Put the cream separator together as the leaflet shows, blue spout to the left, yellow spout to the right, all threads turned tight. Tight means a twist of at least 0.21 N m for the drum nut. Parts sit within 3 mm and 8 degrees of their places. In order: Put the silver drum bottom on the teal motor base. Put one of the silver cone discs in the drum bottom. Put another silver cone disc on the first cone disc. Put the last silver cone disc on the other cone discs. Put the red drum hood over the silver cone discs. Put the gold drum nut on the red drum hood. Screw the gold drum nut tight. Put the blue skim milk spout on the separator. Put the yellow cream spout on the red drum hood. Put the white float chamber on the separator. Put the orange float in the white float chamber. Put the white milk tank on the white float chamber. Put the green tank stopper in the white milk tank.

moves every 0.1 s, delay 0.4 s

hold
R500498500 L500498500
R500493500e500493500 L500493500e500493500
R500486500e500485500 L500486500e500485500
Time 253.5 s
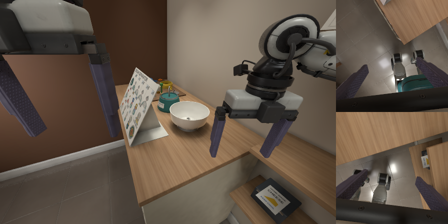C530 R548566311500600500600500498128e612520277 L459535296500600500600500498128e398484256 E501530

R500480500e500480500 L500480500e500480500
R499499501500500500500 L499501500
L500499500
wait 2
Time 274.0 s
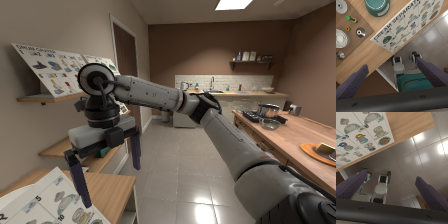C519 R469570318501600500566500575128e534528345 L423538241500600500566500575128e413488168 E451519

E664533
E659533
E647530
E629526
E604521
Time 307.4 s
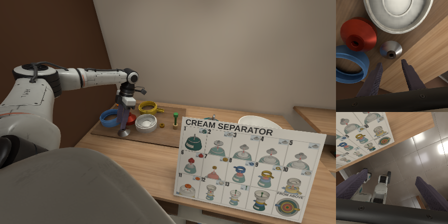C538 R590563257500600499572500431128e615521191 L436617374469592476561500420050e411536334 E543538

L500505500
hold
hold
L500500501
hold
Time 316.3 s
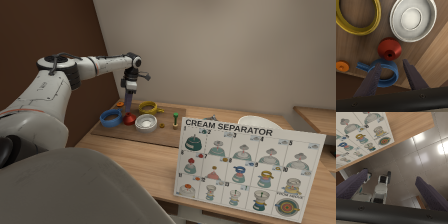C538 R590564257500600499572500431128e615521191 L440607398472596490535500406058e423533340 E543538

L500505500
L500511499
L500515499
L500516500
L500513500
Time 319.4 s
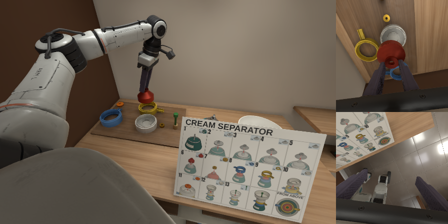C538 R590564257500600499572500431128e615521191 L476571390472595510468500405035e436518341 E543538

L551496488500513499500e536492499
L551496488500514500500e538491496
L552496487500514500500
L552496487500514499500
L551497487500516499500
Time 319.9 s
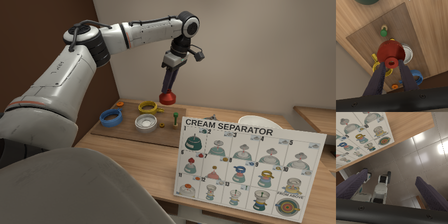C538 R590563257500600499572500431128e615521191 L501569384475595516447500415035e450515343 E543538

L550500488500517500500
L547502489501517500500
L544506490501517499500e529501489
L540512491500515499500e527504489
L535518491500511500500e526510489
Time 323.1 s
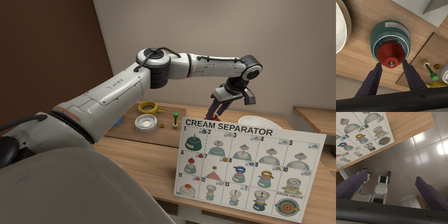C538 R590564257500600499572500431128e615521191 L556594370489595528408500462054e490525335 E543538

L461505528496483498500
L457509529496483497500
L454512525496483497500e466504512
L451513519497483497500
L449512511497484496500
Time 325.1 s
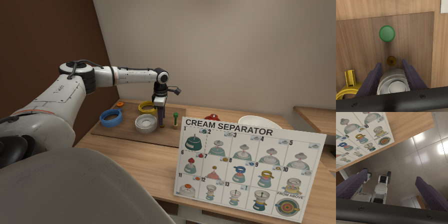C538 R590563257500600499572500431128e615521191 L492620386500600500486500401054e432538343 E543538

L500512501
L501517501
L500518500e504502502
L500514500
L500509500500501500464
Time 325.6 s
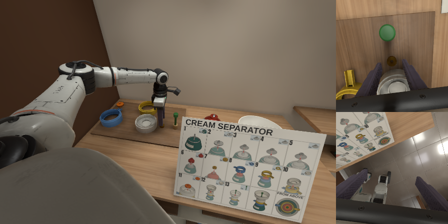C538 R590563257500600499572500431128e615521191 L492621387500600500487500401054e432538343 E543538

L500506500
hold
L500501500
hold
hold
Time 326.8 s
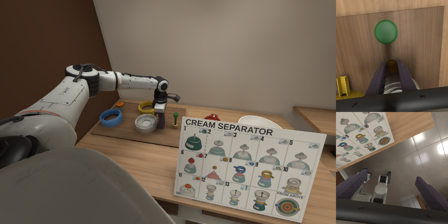C538 R590563257500600499572500431128e615521191 L492630387500600500486500401029e434540344 E543538

L518444495500470500500e510478501
L529449492499468500500
L538456489499467500500
L548468487500468500500
L554478485500470500500
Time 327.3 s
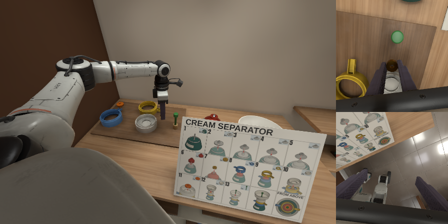C538 R590563257500600499572500431128e615521191 L494609386500600501516501401029e433534343 E543538

L558487484500472500500
L559494484500474500500e554492496
L560498484501475499500e554493492
L559499485501475499500e554496487
L553502486500475499500
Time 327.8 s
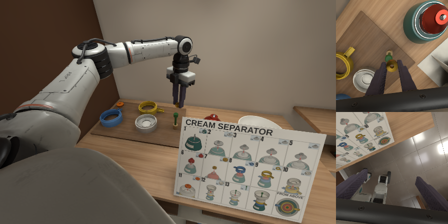C538 R590563257500600499572500431128e615521191 L517587380500600500569500428029e450525345 E543538

L545506488501477499500
L530511492501483499500
L515512496500490500500
L506508499500495500500
hold
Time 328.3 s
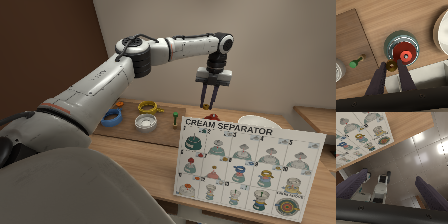C538 R590563257500600499572500431128e615521191 L548586371500600499595500469029e481522339 E543538

hold
hold
L498504501500501499500
L498507501
L498509501
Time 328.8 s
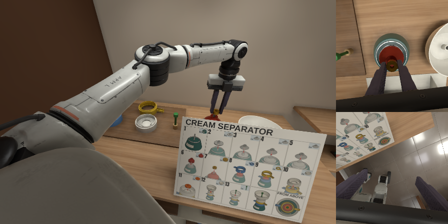C538 R590563257500600499572500431128e615521191 L557590368500600500599500487029e490525335 E543538

L499508501
hold
hold
L499501500
hold
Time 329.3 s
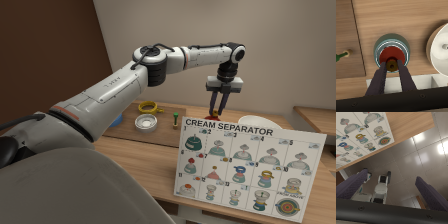C538 R590563257500600499572500431128e615521191 L557593369501600500599499486029e488527336 E543538

L499501500500502500500
L499501500500512500500
L499501500500524500500
L499501500500537500500
L499501500501546500500e499498501
L499501500501549500500
L499501500500550500500
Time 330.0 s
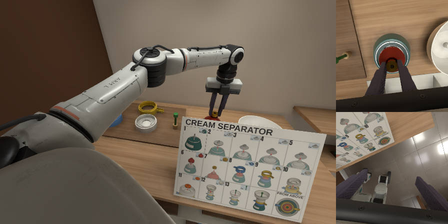C538 R590563257500600499572500431128e615521191 L557594369501600500598499478029e488527337 E543538

L499501500500550501500
L499501500501549501500
L499501500501549500500e500499501
L499501500501550501500
L499501501501550501500
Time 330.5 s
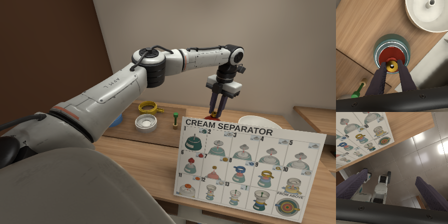C538 R590563257500600499572500431128e615521191 L557594369501600500550499413029e488528337 E543538

L499500501501550500500
L499500501501549500500
L499500501501549500500e499500501
L499500501501549500500
L499500501501550500500
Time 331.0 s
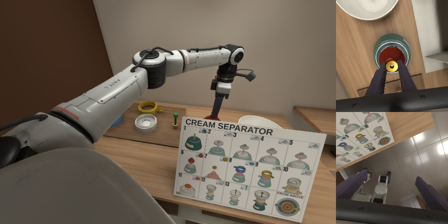C538 R590563257500600499572500431128e615521191 L557594369501600500459500409029e488529337 E543538

L499500501501550500500e499498500
L499500501501549500500
L499500501501549500500
L499500501500548500500
L499500501500541500500
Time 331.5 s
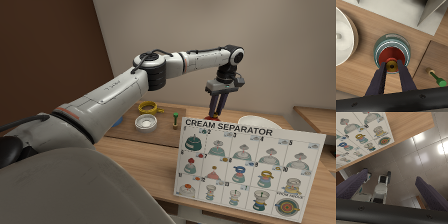C538 R590564257500600499572500431128e615521191 L557594369501600500402500481029e488530337 E543538

L499500501501531500513
L499500501500517500500e499497500
L499500501500505500500
L500500500
hold
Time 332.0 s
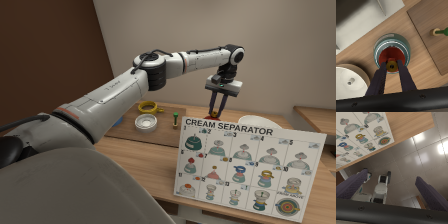C538 R590563257500600499572500431128e615521191 L557594369501600500423500564029e488530337 E543538

L502499499500500500500
hold
hold
L499500501
L499500501500499500500
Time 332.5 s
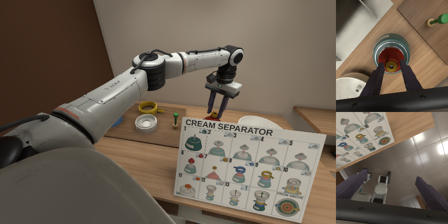C538 R590564257500600499572500431128e615521191 L556595369501600500434500575042e488530337 E543538

L500501500500492500500
L500501499500483500500
L500501500500471500500
L500500500500459500500
L500500500500452500500e500496499
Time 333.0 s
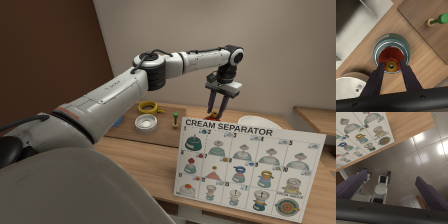C538 R590564257500600499572500431128e615521191 L556594369501600500433500575042e488530337 E543538

L500500500500448500500
L500499500500447500500
L500500500499447500500
L500501500500446500500
L500501500500446500500e500498500
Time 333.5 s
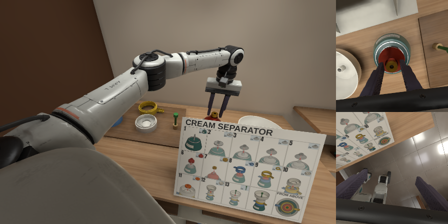C538 R590563257500600499572500431128e615521191 L557595369500600500402500522042e488530337 E543538

L500500500500446500500
L500499500500447500500
L500500500500447500500e500497499
L500500500499446499500
L500500500500446499500
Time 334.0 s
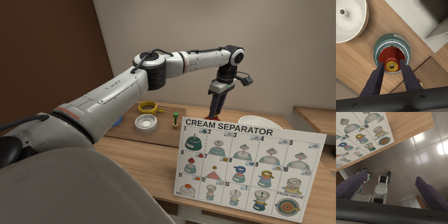C538 R590563257500600499572500431128e615521191 L557595369500600500431501428042e488529337 E543538

L499500500500447500500e500497500
L500500500499447500500
L500499500499446500500
L500501499500446500500
L500500500500447500500e500496499
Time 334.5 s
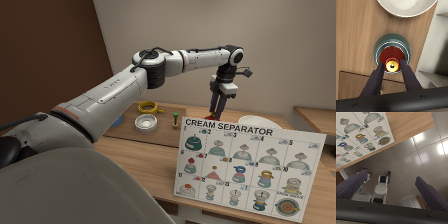C538 R590563257500600499572500431128e615521191 L557594369501600501526500403042e488529337 E543538

L500500500499447499500
L500499500500446499500
L500500500500446500500
L500500500499447500500e501495498
L500501500499447500500
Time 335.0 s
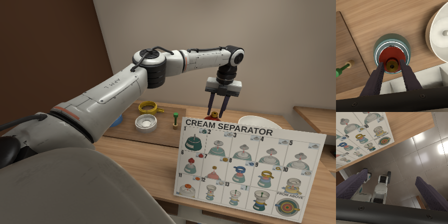C538 R590563257500600499572500431128e615521191 L557595369500600500596500471042e488527337 E543538

L500500501500446500500
L500500500500446500500
L500500500500448499500
L500500500500457499500e499497501
L500500500500469500500
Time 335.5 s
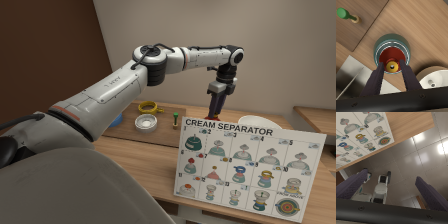C538 R590563257500600499572500431128e615521191 L557594369500600500574499567042e488526336 E543538

L500500500500483500500
hold
L500500500
L500500500500500500476
hold
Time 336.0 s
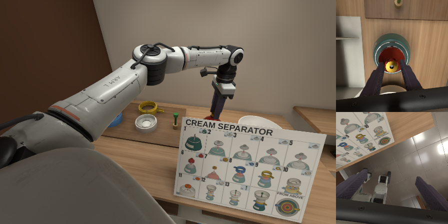C538 R590563257500600499572500431128e615521191 L557595369501600500498500600042e488525336 E543538

L500500500
hold
hold
hold
L500500501500502500500
L500500501500513500500
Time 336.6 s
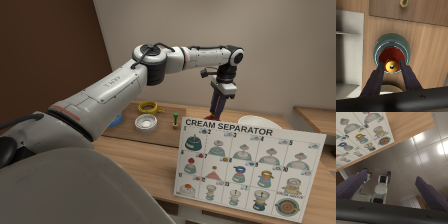C538 R590563257500600499572500431128e615521191 L557595369501600500492500600042e488525336 E543538

L500500501500525500500
L500500500500538500500e501500500
L500500500500548500500
L500500500501552500500
L500500500501553500500
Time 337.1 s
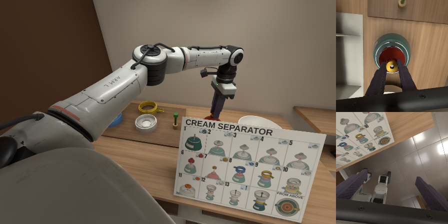C538 R590563257500600499572500431128e615521191 L557595369501600500501500600029e488526336 E543538

L500500500501553500500e501501501
L500499500501553500500
L500499500501553500500
L499499500500553500500e500499500
L499499500500552500500
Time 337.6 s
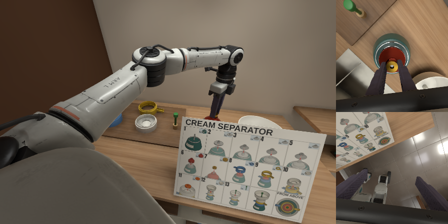C538 R590563257500600499572500431128e615521191 L557595369501600500578499563029e488527337 E543538

L499499500501552500500
L499499500501553500500
L499499500500553500500e501501500
L499499500500553501500
L499499500501553500500
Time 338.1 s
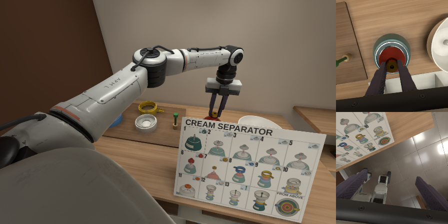C538 R590564257500600499572500431128e615521191 L557595369501600500595499468029e488528337 E543538

L499499500501553500500e499500501
L498499500501553501500
L498499500501553501500
L498499501501553500500e499500501
L499499501501552500500
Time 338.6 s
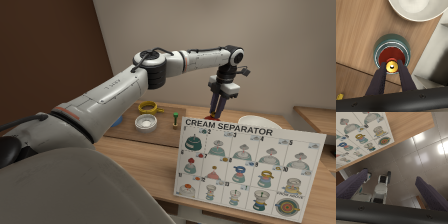C538 R590563257500600499572500431128e615521191 L557595369501600500523500403029e488529337 E543538

L499499501501552500500
L499499501501553500500e499498500
L499499501501553500500
L499499501501553500500
L499499501501553500500
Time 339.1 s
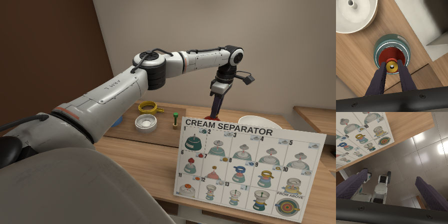C538 R590563257500600499572500431128e615521191 L557595368501600499430500429029e488530337 E543538

L499499501501553499500e497500502
L499499501501551499500
L499499501501542500500
L500499501500531500513
L500498501500517500500
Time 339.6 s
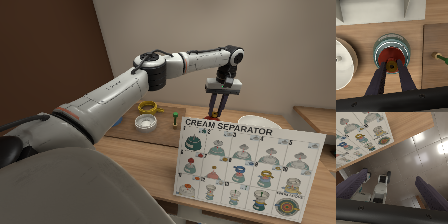C538 R590563257500600499572500431128e615521191 L557595368500600500405500531029e488530337 E543538

hold
hold
L500499500500500500500
L501501499
hold
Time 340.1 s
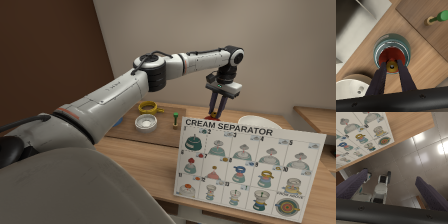C538 R590563257500600499572500431128e615521191 L557595368500600500439500579029e488531337 E543538

hold
L499500500
hold
hold
L500500500500492500500
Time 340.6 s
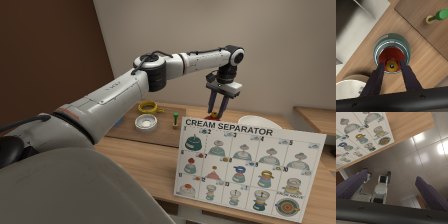C538 R590563257500600499572500431128e615521191 L557595369500600500439500579042e488531337 E543538

L500501500500483500500e500498500
L500501500500470500500
L501500500500459499500
L500500500500452500500e498497499
L500500500500448500500
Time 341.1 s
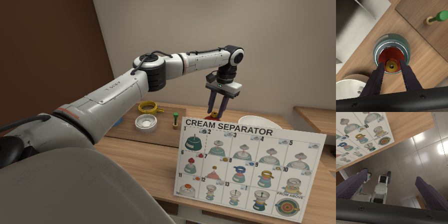C538 R590563257500600499572500431128e615521191 L556595369500600500435500576042e488531337 E543538

L500499500500446500500
L500500500500446500500
L500501501499446500500e500498499
L500500500499446500500
L500500500500445500500
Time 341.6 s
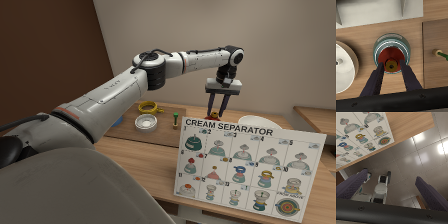C538 R590563257500600499572500431128e615521191 L557595369501600500400501497042e488530337 E543538

L500501499500445500500e500499500
L500500500500446500500
L500499500500446500500
L500500500499446500500e500495498
L500500500499446500500
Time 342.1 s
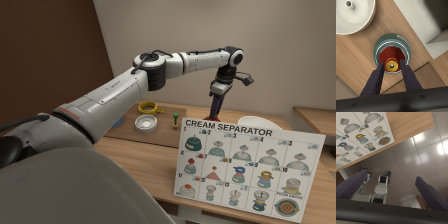C538 R590564257500600499572500431128e615521191 L557596369501600500443501418042e488530337 E543538

L500499500500446500500
L500500499500446500500
L499500500500446500500
L500500500500446500500e499497499
L500500500500445499500
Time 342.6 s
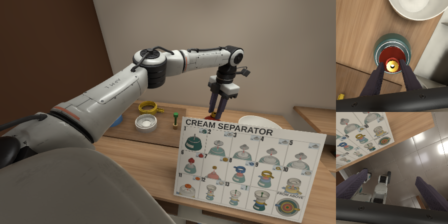C538 R590563257500600499572500431128e615521191 L557595369500600500542500409042e488528337 E543538

L500500500500445499500
L500500501499446500500e502498498
L500500500499446500500
L501500500500446500500
L500500500500446499500e500497501
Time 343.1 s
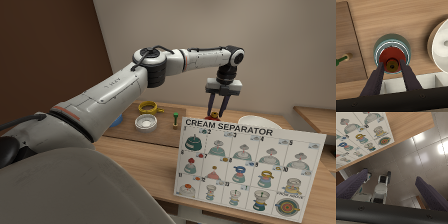C538 R590563257500600499572500431128e615521191 L557595369501600501599500490042e488527337 E543538

L500500500500446499500
L500499501500448500500
L500500500500457500500
L500501499500468500500e498496499
L499500500500482500500
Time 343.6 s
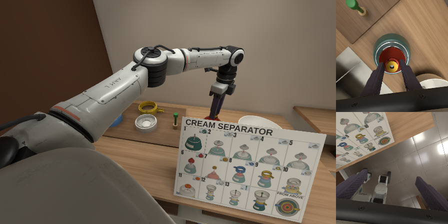C538 R590563257500600499572500431128e615521191 L557595369500600500559500580042e488526336 E543538

hold
hold
L501500500500501499476
hold
L500500500500500500500
